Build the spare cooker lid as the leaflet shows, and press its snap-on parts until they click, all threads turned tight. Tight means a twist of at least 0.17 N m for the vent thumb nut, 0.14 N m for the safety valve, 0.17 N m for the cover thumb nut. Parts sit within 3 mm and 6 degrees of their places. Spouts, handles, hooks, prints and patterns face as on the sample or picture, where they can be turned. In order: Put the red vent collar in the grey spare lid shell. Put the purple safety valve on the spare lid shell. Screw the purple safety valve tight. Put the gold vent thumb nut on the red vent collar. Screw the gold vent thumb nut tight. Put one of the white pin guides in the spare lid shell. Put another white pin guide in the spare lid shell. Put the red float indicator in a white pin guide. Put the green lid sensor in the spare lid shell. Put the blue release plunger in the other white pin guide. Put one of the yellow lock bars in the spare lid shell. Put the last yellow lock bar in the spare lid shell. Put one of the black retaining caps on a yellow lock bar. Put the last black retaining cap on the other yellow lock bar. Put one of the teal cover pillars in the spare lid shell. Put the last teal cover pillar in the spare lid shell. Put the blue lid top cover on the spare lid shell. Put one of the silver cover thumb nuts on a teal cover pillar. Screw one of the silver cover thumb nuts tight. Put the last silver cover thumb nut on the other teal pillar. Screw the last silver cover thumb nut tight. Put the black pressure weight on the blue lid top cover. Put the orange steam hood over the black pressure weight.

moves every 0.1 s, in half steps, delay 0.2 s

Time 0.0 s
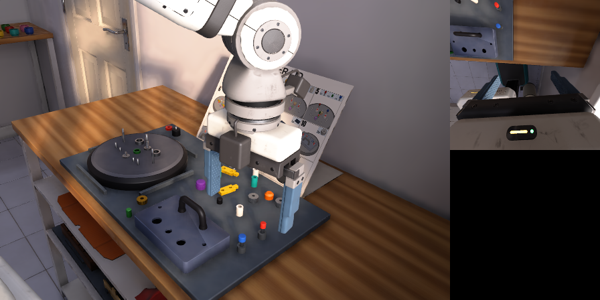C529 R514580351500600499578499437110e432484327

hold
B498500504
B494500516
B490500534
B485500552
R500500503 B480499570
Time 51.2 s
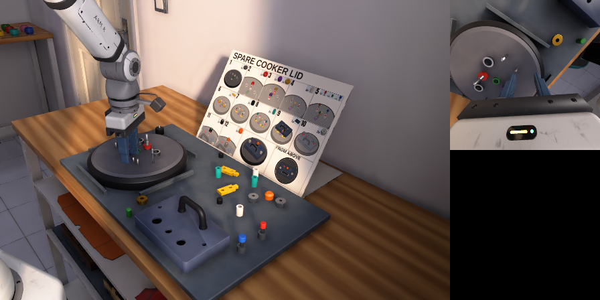C529 R449620449500600500495500400038e425495387

R517508462500410497500
R518508461500410500500
R520510457500410500500
R521514454500412500500
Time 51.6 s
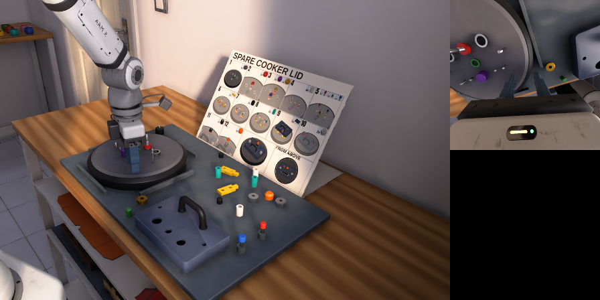C529 R453622440500600500558500419038e426494383

R521518452499420498500
R521522452499432498500
R515522466500458500500
R506520485
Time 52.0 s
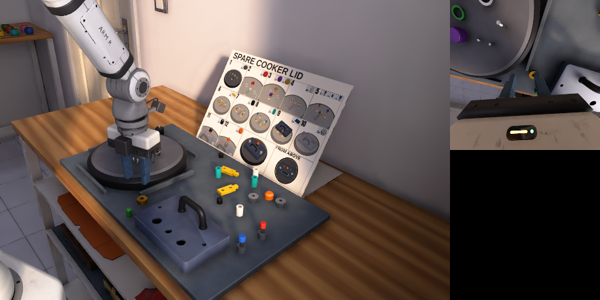C529 R457625430500600500595500468038e429493380

R502514496
hold
hold
hold
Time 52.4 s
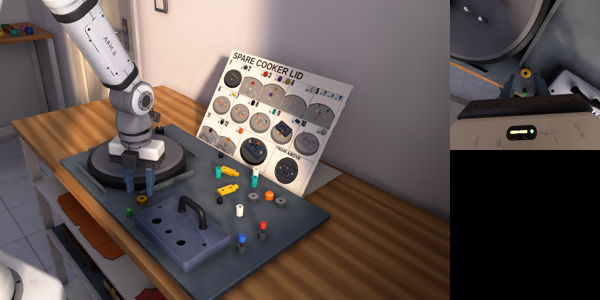C529 R459629427500600500598501480038e431494381

hold
R500506500
R502514499
R502522499
R502524499
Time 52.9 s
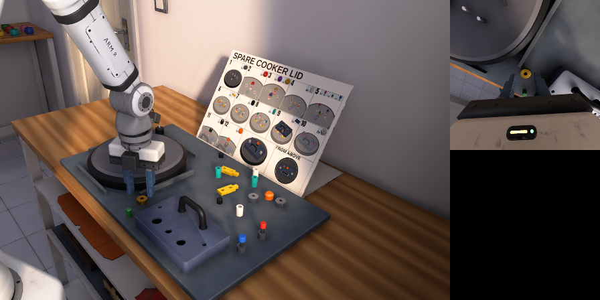C529 R459631427500600500598500480038e432495382

R500520500
R500512500
R500506500
hold
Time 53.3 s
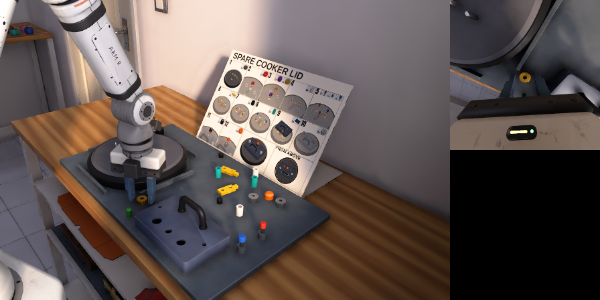C529 R459635427500600500598500480038e434496385

hold
R500498500500500500462
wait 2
R500500500
hold
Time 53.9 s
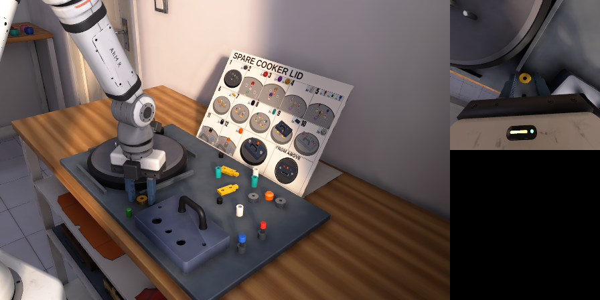C529 R459635427500600500598500480032e434497385

hold
hold
hold
R500488500
R499472506500496500500
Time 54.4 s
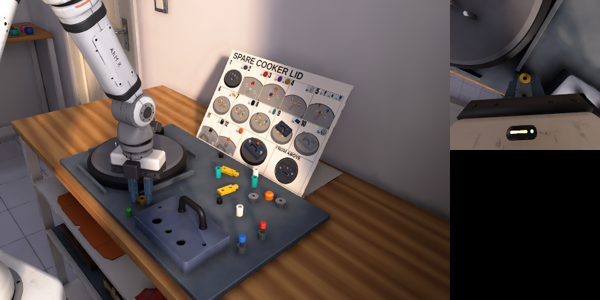C529 R459635427500600500598500480023e434497385

R497448522500484500500
R494434542500466500500
R493434563500442500500
R493444578500424500500
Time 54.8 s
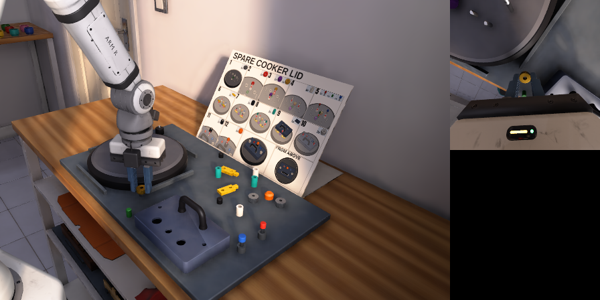C529 R458625432500600500600500493023e429493381

R493456580500416500500
R492466576500414500500
R491474572502412499500
R491478572503412500500
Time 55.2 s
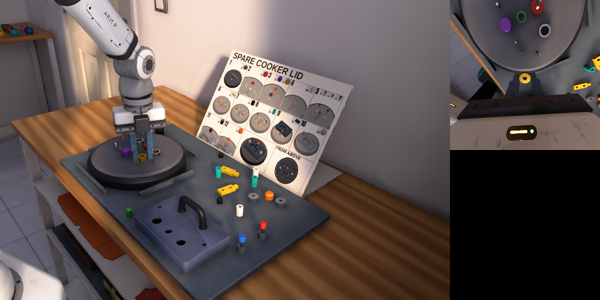C529 R457615449500600499586500551023e427495385

R492482576501412502500
R492486579500414500500
R492492579502424499500
R493496573503440500500
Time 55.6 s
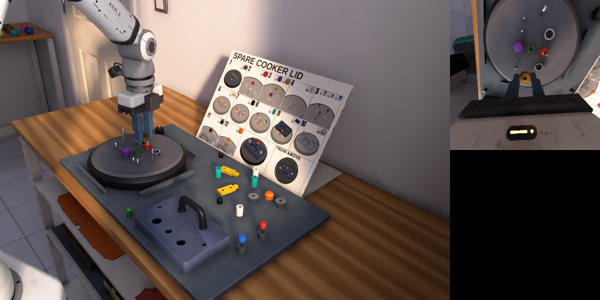C529 R455611465500600499536501593023e427499393

R496506551501466502500
R498514527500488500500
R499512508
R498508501
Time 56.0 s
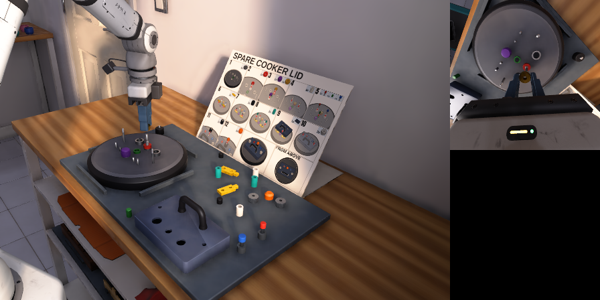C529 R454612477500600499508501600023e428504401

hold
hold
hold
hold
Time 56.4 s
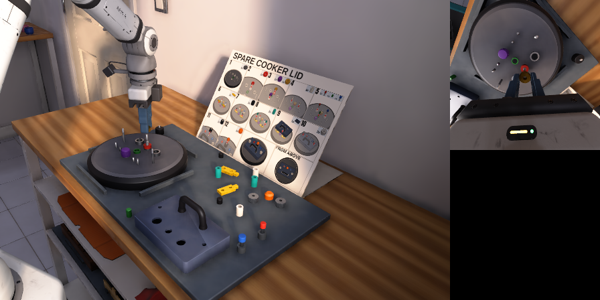C529 R454613477500600500508500600023e428505402

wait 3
R500506497
R500514497
R502520499
R500520500
R500526500
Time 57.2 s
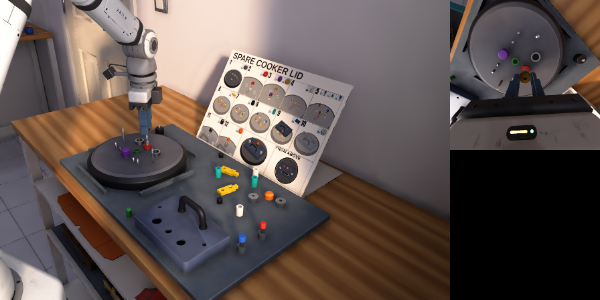C529 R454616476500600500508500600023e428505403

R500532500
R500528500
R500516500
R499506498
